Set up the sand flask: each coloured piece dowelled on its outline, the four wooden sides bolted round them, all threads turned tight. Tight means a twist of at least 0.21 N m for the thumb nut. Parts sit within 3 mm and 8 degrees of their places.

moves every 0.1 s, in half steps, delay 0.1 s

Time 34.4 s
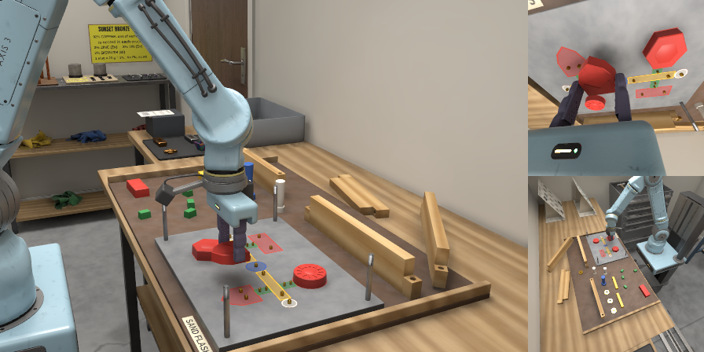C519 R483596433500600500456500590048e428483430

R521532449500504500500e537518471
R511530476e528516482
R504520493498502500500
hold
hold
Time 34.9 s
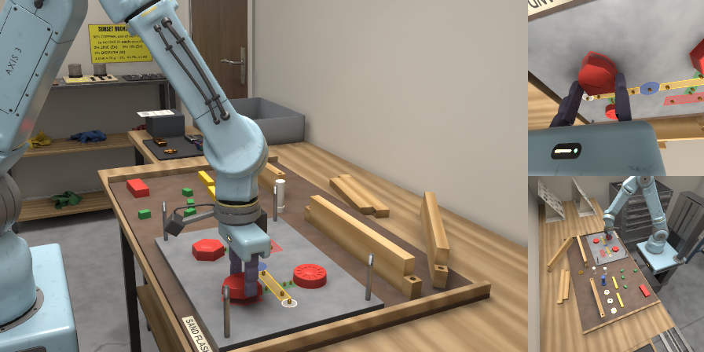C519 R487603423499600500459500591048e437487424

R500500500
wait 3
R500500498
R500502498
R500506498
R500508500
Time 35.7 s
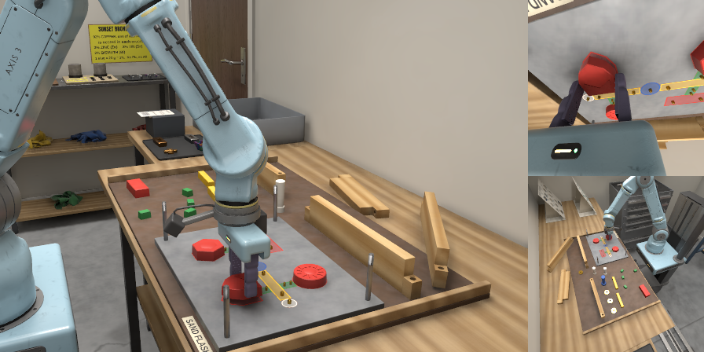C519 R487603423499600500459500591048e437487424

R500508500
R500506500
R500506500
R500506500
R500506500
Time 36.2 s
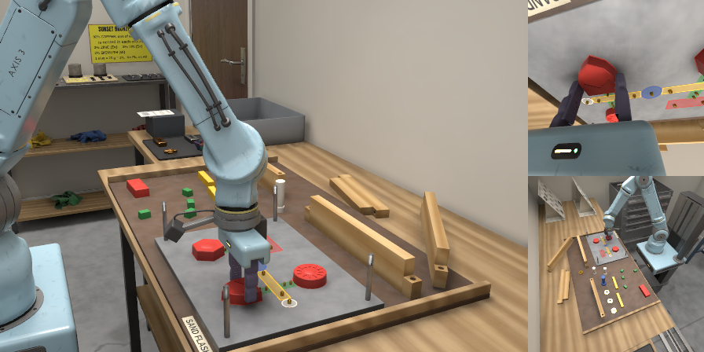C519 R487606423499600500459500591048e439488424

R500504500
hold
hold
R500500500500500500500
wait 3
R500500500500500500510
R500500500500500500505
hold
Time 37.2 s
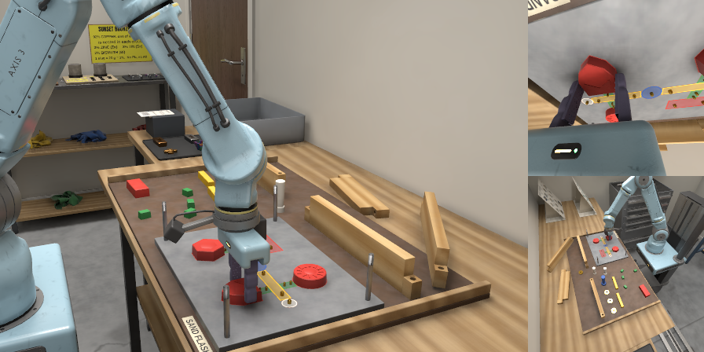C519 R487606423500600500459500591048e439488424

hold
R500492500
R500472502
R493448513500496500500
R478432534500486500500
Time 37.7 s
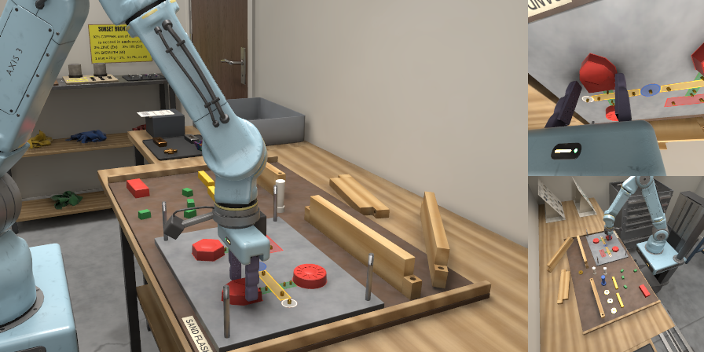C519 R487603423500600500459500591053e436487424

R463430560500476500500
R447448585500468502500
R438470601500464502487
R432488608500458500500
R432496608502454500500
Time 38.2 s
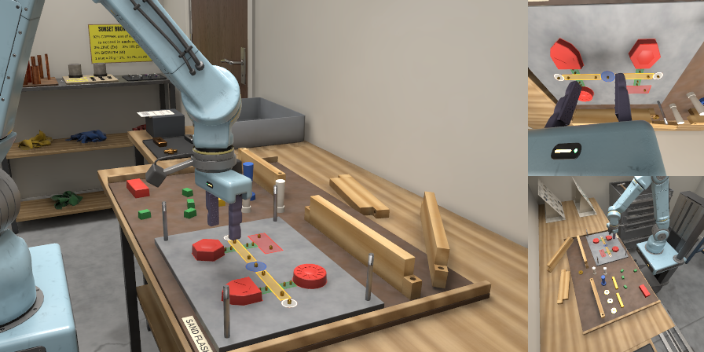C519 R476588442500600499439500579053e419479430

R431500612502452502500
R434500609500452500500
R434500611500450500500
R434500611502448500500
R434502611502448500500
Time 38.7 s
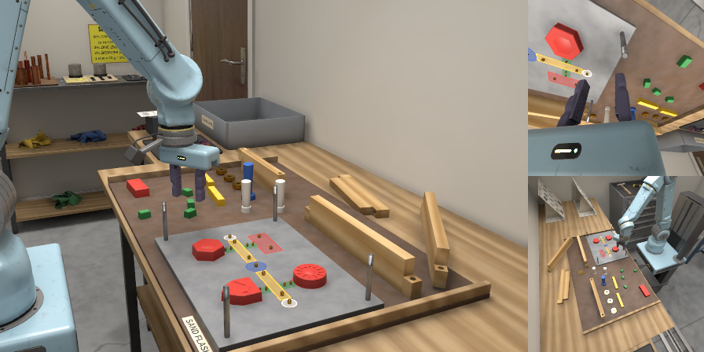C519 R457587473500600499410500544040e412477438

R434500609500448500500
R431500612500448500500
R434500611502452502500
R434500611502452502500
R436504609502454500500
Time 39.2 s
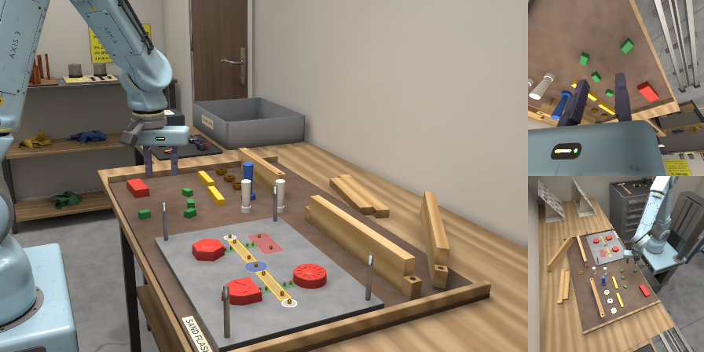C519 R439587504500600499400500495040e414480449

R434510611502458500500
R437522603500462500500
R447542585500470500500
R463552560502478500500
R480548535502488500500
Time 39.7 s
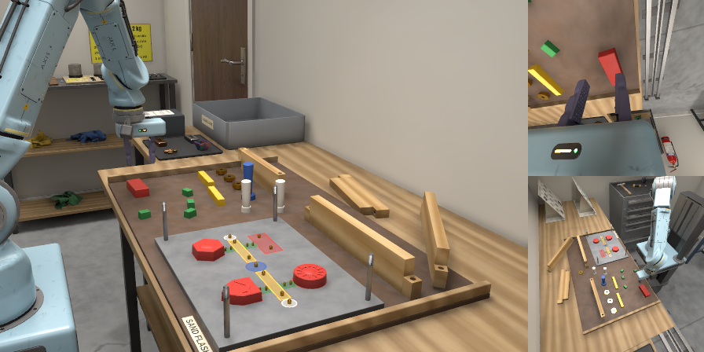C519 R422592532500600499409499458040e420488469

R492534517500494500500
R499518506500498500500
R500506500
hold
hold
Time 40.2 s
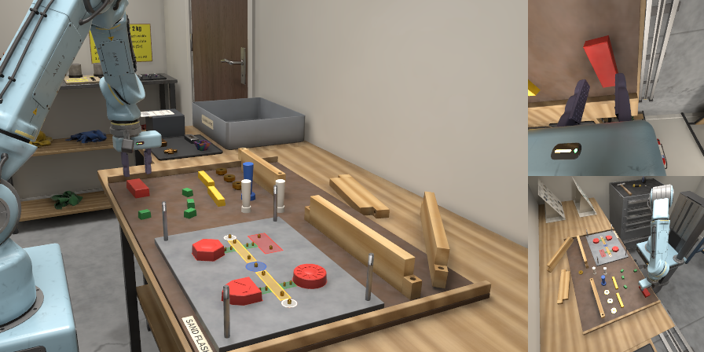C519 R419600537500600500412499453040e422493477

R502516500
R502532502
R500538502500502500500
R500532500
R502522500
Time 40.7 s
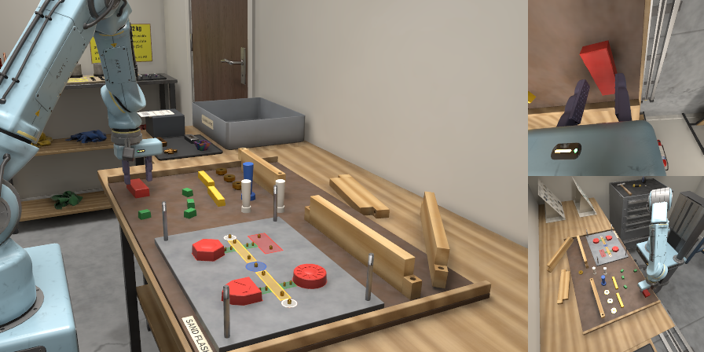C519 R419606537500600500412499453040e423496480

R502510502
R502504500
hold
hold
R500500500500500500484
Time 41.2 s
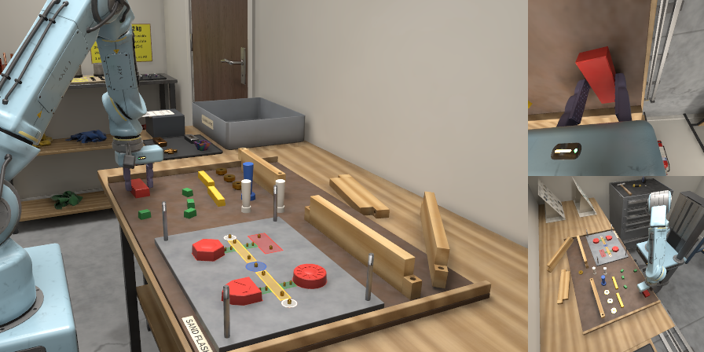C519 R419609537500600500411500454040e423497482

hold
hold
hold
hold
hold
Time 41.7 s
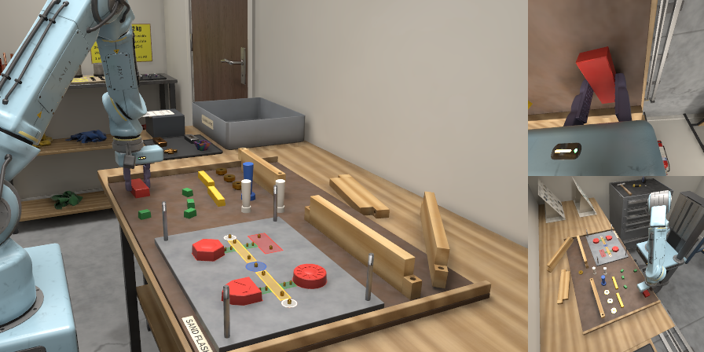C519 R419609537500600500411500454033e423497482

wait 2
R505480495
R514458484
R534450464
R552456448
R567470433500502500500
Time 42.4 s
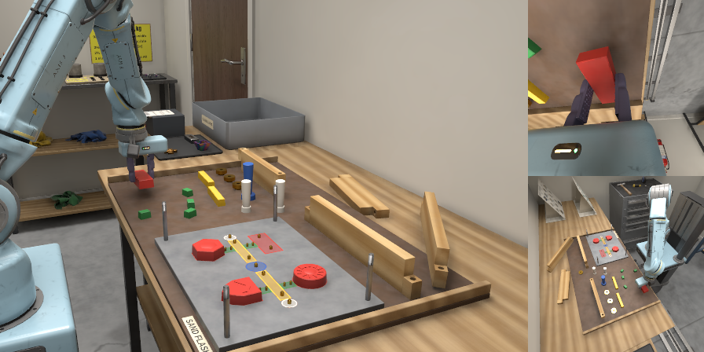C519 R425601532500600500411500454033e423493475

R573486426
R577496424500502500500
R577500424
R577500424500502500500
R577500426
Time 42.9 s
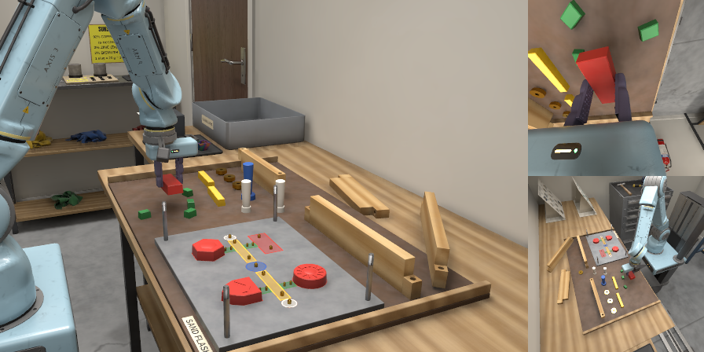C519 R445598511499600500411500455033e428488458

R575500424498502500500
R575500426
R575500426500504500500
R575500424e527504449
R577500424
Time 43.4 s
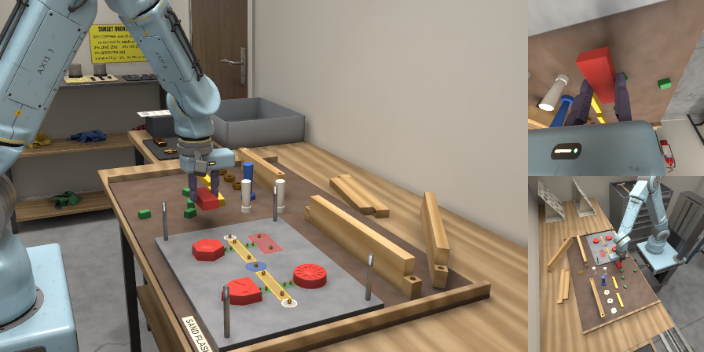C519 R466598490499600500410499457033e434487445

R575500426500502500500
R575500426
R575500426
R572504429500502498500
R562510438
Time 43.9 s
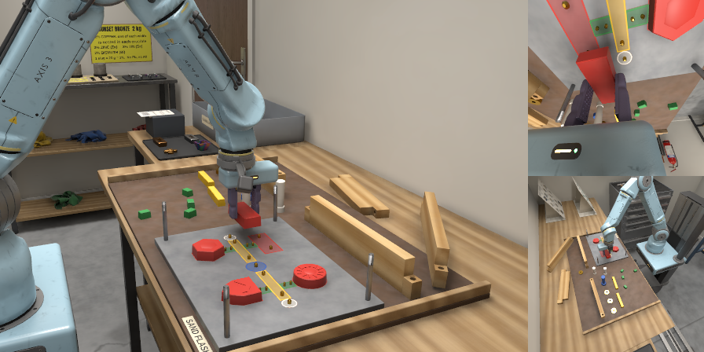C519 R487598469499600500409499458033e441490432

R544520458
R523526478
R508518493498500500500
hold
hold
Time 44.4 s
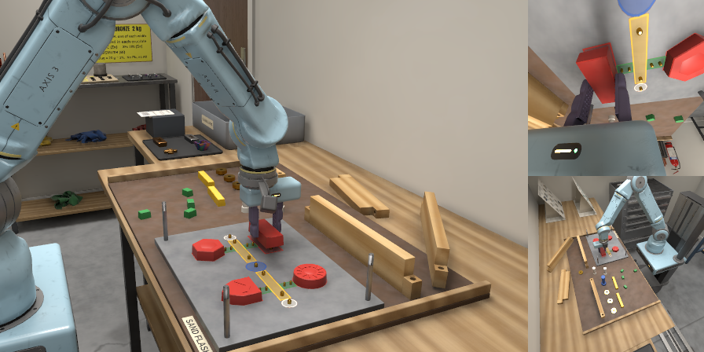C519 R495603461499600500409499459033e447494427

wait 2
R498502502
hold
R498504500
R498506500
R500508500
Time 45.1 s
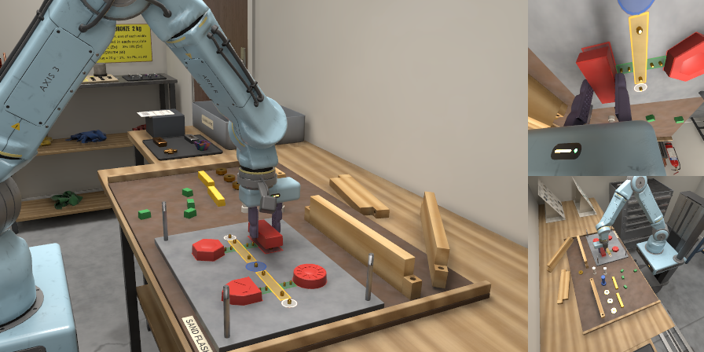C519 R494604461500600500409500459033e448494428

R500508500
R500508500
R500508500
hold
hold
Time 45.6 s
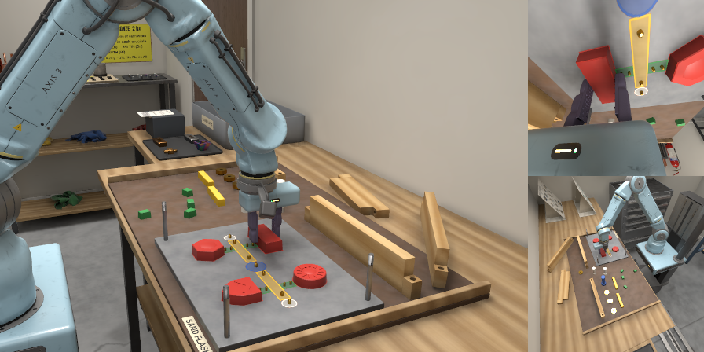C519 R494606461500600500409500459033e449495428

R500504500500502500510
R500504500500502500506
hold
hold
R500498500
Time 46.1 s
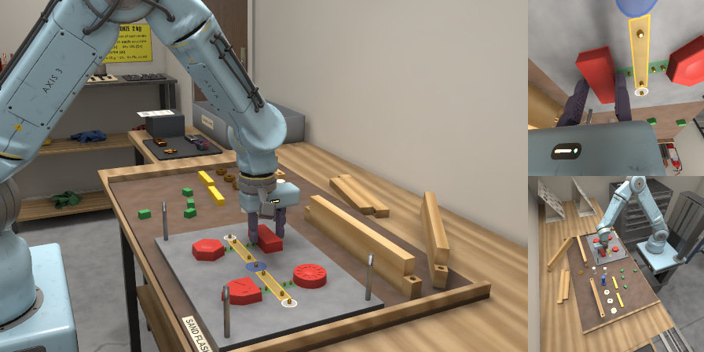C519 R494606461500600500408500460039e449495428

R498478500
R495454503
R489438524
R481434549
R470450573
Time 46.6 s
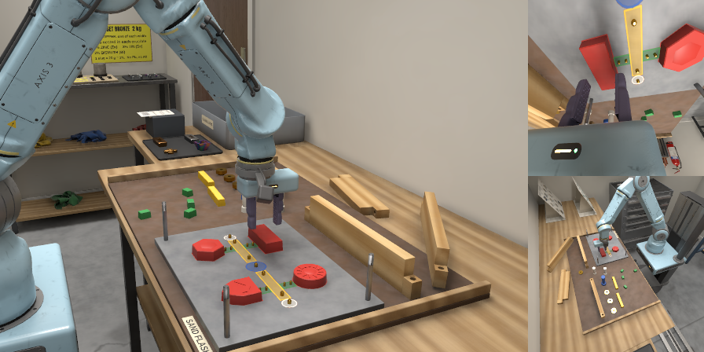C519 R493597463500600500408500460039e444491428

R462474590500502500484
R460490600500504500500
R463496598
R461500598500502502500
R461502598500504502500
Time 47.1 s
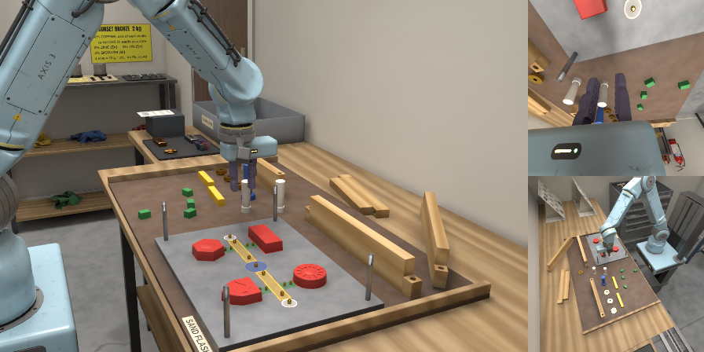C519 R484590488500600500408500462023e439489440

R460500600502504500500
R461500598
R461502598500502500500
R461510596500504500500
R465524589
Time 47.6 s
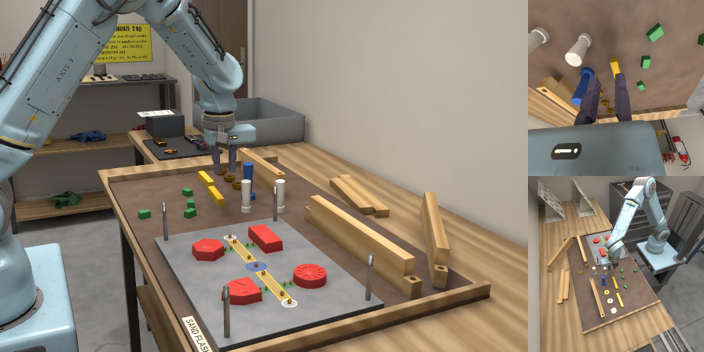C519 R473590515499600500407499464023e440493456

R472538574500502500500
R481544549
R488538526
R496522509
hold
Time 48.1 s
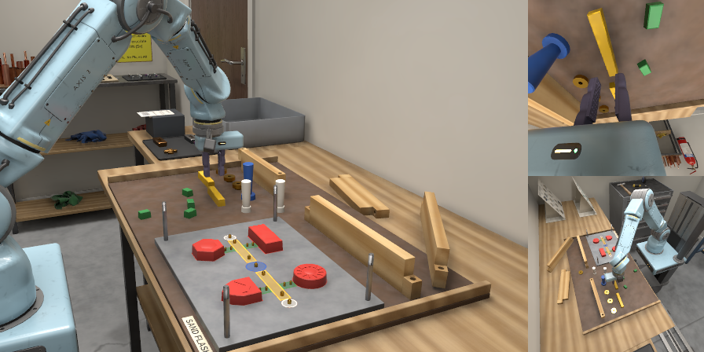C519 R466599532499600499406499466023e442501470

hold
hold
hold
R500516500
R500532502
R500538502
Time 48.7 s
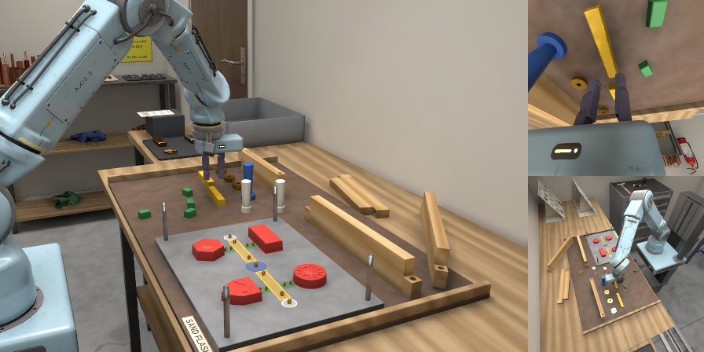C519 R466602532500600500406499466023e443502471

R500532500500500498500
R500522500
R502512502
hold
hold
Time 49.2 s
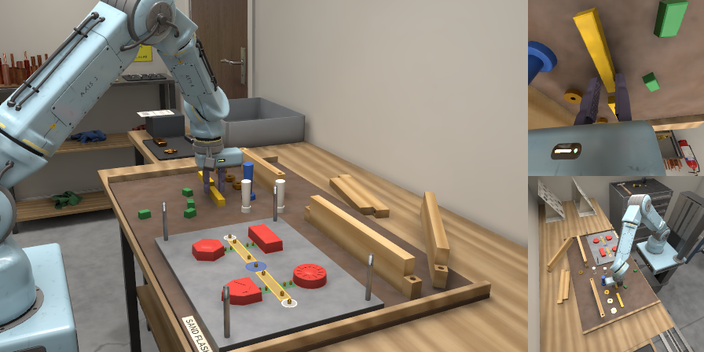C519 R466609533500600500406500466023e445505473

R500500500500500500477
hold
hold
hold
hold
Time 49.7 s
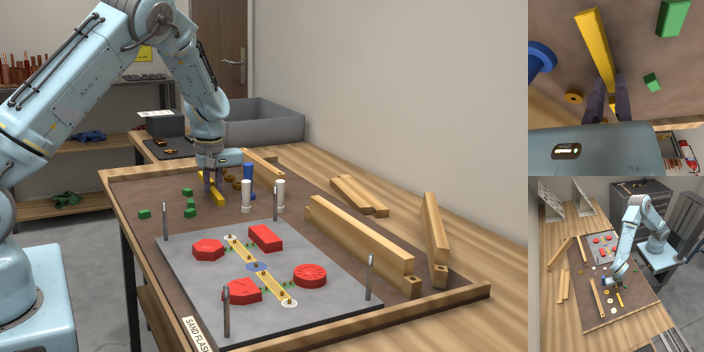C519 R466609533500600500406500466015e445505473

hold
R502482492
R504462482
R508446461
R514444442500498500500e491462439
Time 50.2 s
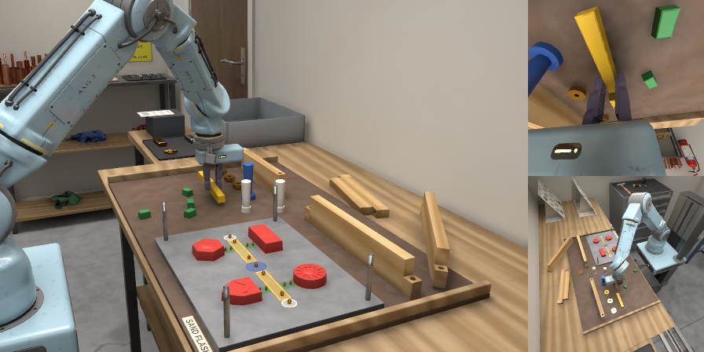C519 R467605531500600500406500466015e444503471

R519456422
R523472409500498502500
R522488407500496502500
R523496403
R523500401498498500500
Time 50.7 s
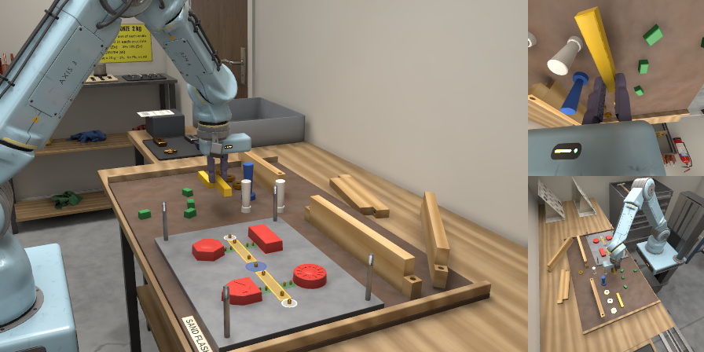C519 R472595509500600500407500464015e441493453

R525500401498496500500
R525500403500496500500
R523500401
R523502401500498500500
R524506405500496500500
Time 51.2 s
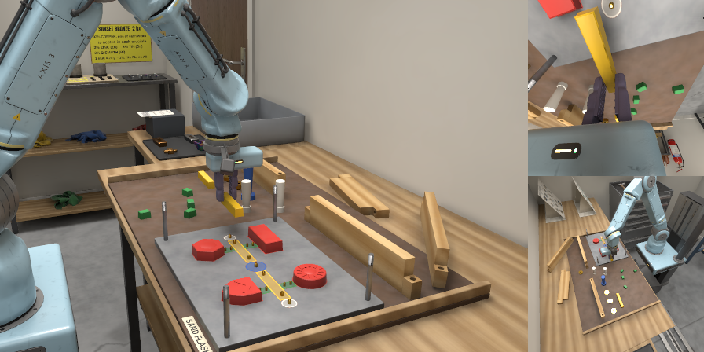C519 R478595482500600500408500462015e438488437

R522518415
R518528426
R512534453
R505532477498498500500
R502520492
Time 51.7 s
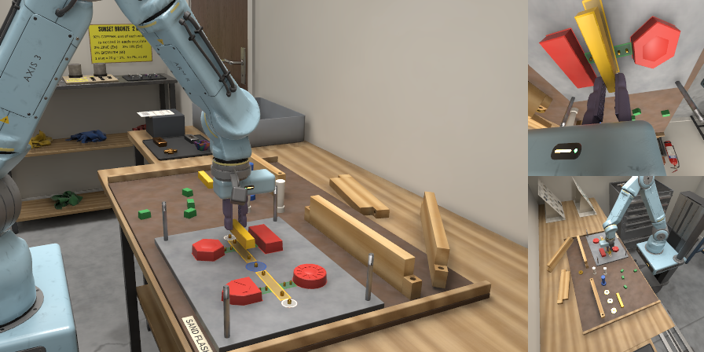C519 R483601461499600501408500460015e440489427

R500506498500500500500
hold
hold
hold
R502500500500500498500
R504502501501500496500
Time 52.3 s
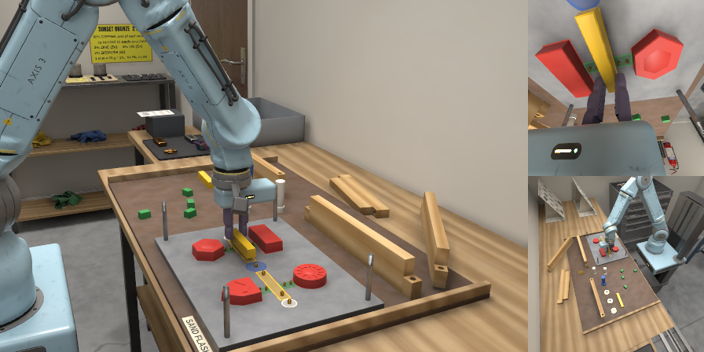C519 R483603460499600500409500459015e441490427

R502504500501500496500
R502506500
R500506502
R500510500
R500500500
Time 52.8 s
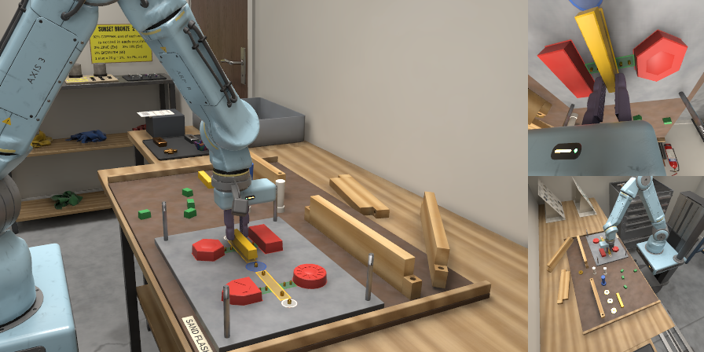C519 R484604460502600501409502459015e441490428

hold
hold
hold
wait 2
R497498503
R495494505
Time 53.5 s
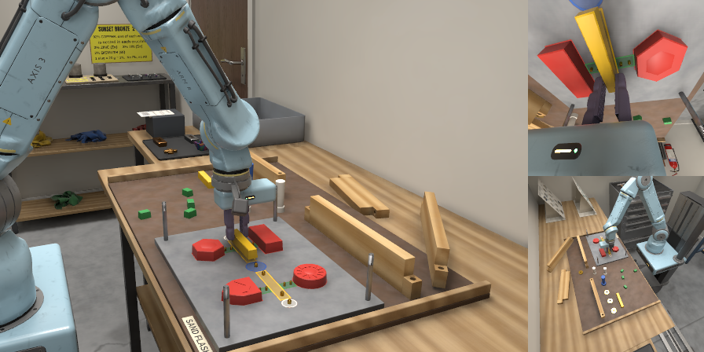C519 R484604460502600501409502459015e441490428

R497494503
hold
hold
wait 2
R500502500500500502500
R500506500
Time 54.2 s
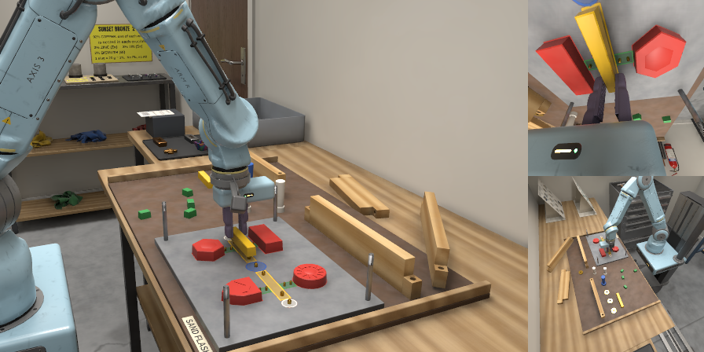C519 R483603461502600501409502459015e440489428

R500508500
R500508500
R500508500
R500508500
R500508500
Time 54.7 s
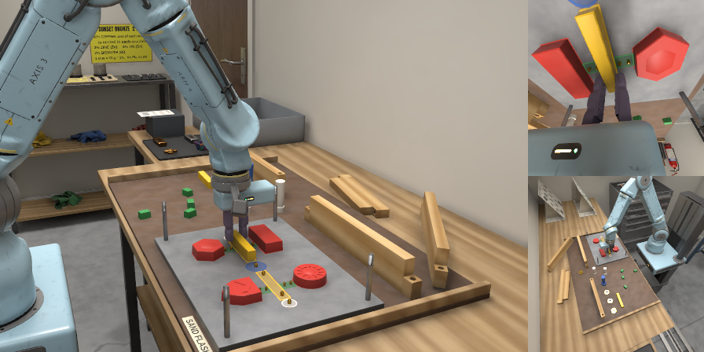C519 R483605460501600500409501459015e442490428

R500506500
hold
hold
R500500500
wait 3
R500500500500500500510
R500500500500500500505
